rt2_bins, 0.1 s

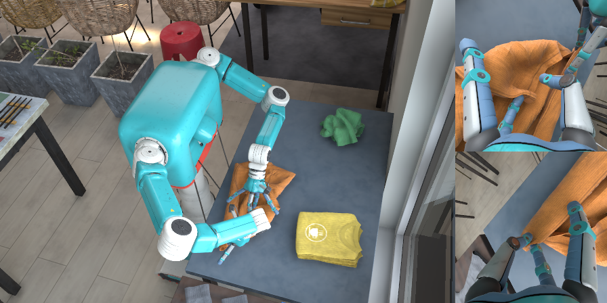R 299 -320 40, -57 0 -82, 82 0 -57, 0, tips 0 -6 125, 75 0 122, 0 5 128, -85 0 117. L 346 -168 40, -1 -59 -81, -1 -81 59, 40, tips 0 27 123, 93 0 112, 0 -27 123, -96 0 108. Base. Camera 697 -1001 1369, -30 60 -74, 94 32 -12

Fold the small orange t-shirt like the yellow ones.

0 128 128 128 128 128 128 255 128 128 128 128 128 128 128 128 128 128 128 128 128 128 127 133 127 128 174 128 128 128 128 128 128 128 128 128 128 128 128 128 128 128
